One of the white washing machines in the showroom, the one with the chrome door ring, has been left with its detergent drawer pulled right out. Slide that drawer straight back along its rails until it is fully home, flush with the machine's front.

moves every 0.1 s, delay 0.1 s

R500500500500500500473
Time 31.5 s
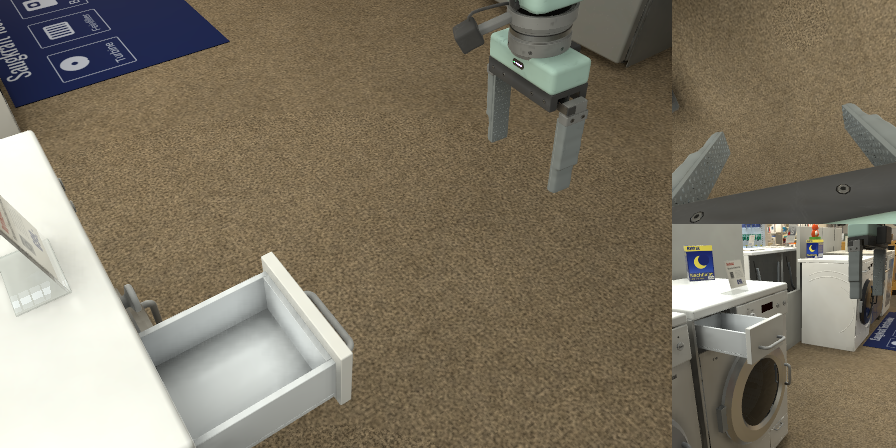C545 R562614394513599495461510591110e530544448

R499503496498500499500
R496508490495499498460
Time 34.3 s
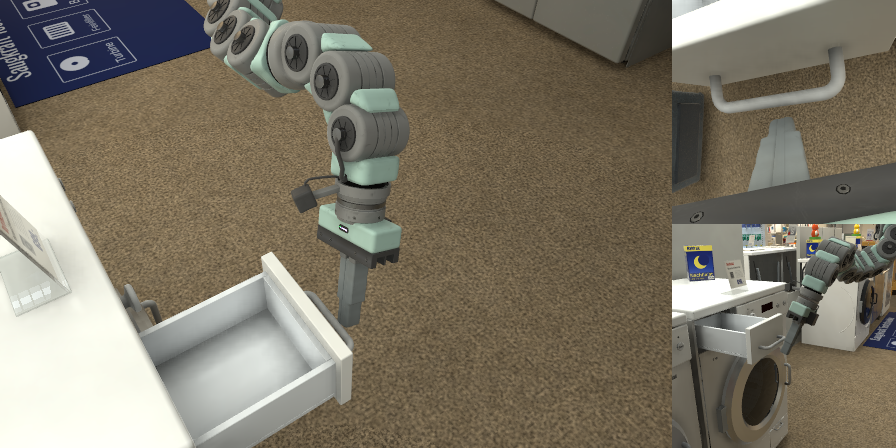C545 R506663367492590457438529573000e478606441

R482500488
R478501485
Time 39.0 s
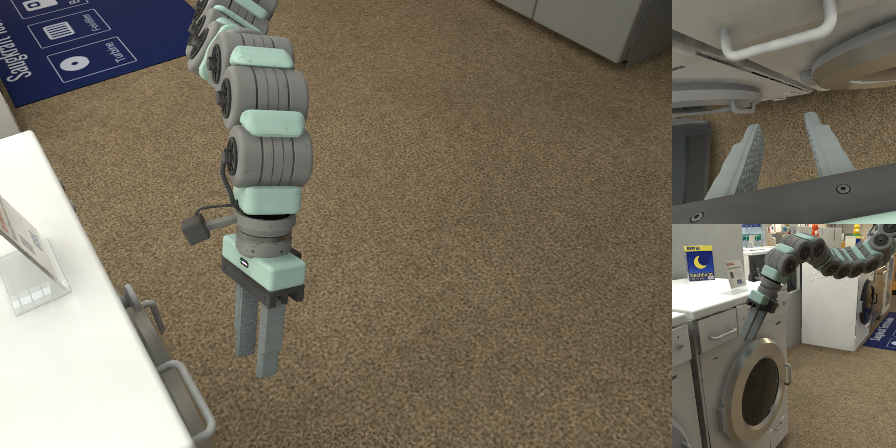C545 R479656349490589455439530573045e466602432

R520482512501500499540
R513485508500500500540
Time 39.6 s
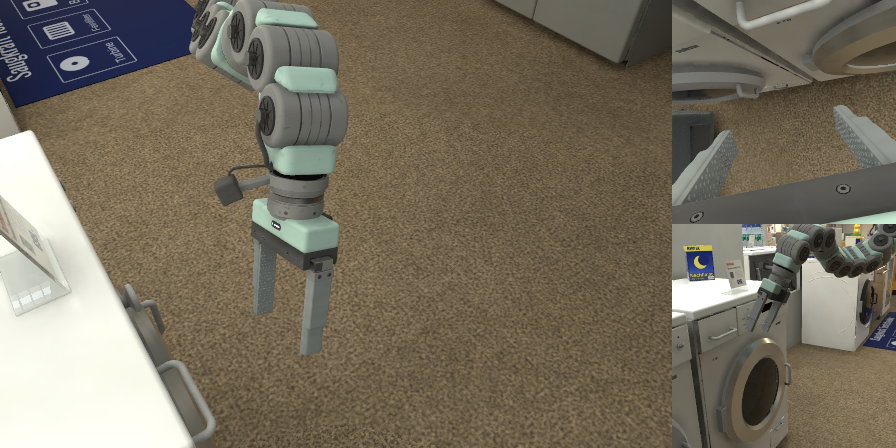C545 R487649355490589456439529573099e469599433

hold
hold
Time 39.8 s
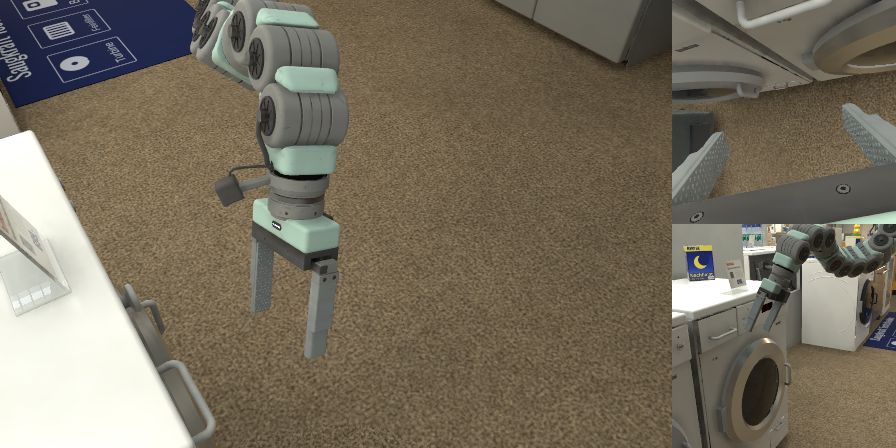C545 R487648355490589456439529573110e469598433

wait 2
R501499500
hold
R501500500
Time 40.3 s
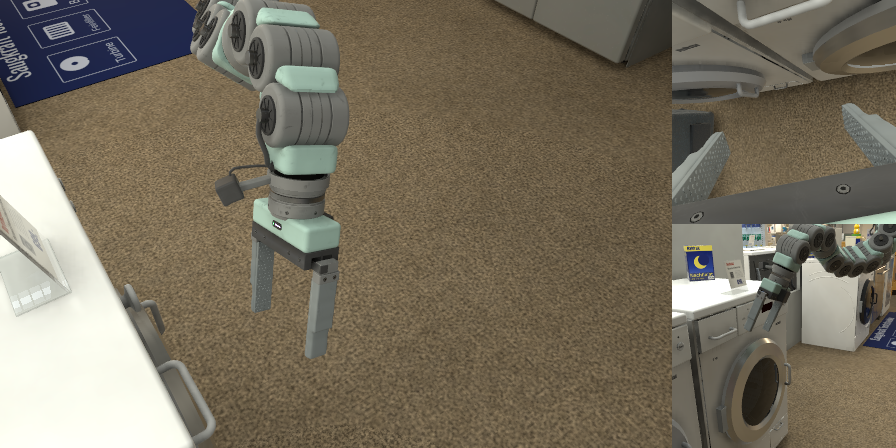C545 R488648355490589456439529573110e470598433

hold
hold
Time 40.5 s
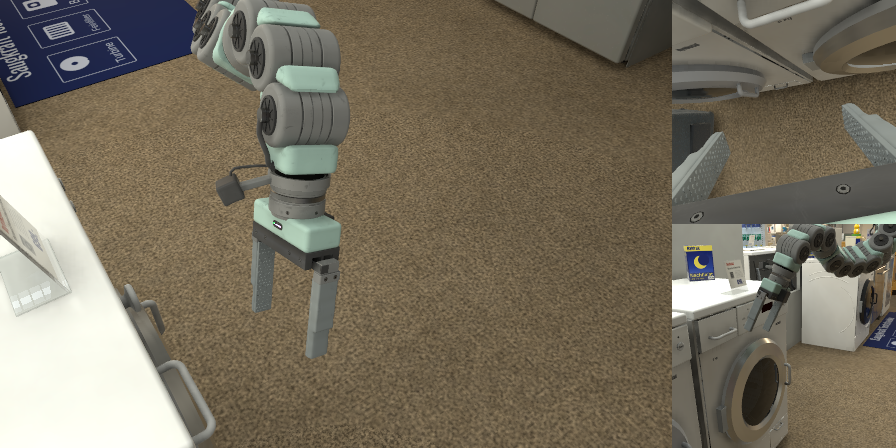C545 R488648355490589456439529573110e470598433

hold
hold
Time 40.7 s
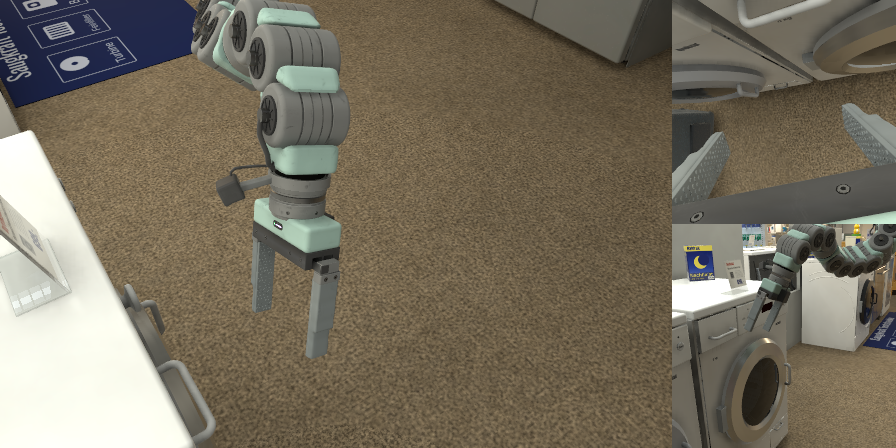C545 R488648355490589456439529573110e470598433

hold
hold
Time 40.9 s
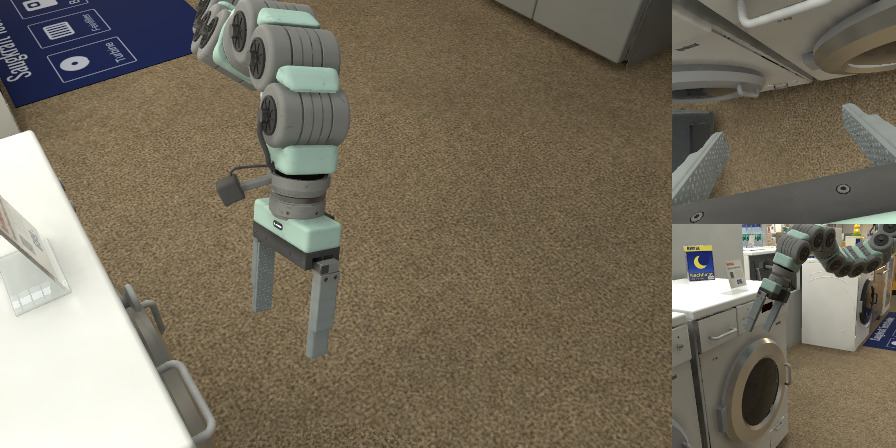C545 R488648355490589456439529573110e470598433

hold
hold
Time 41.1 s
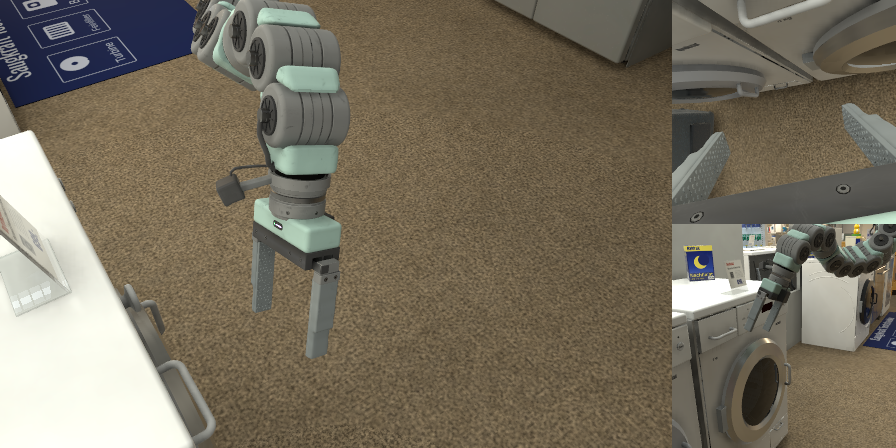C545 R488648355490589456439529573110e470598433

done
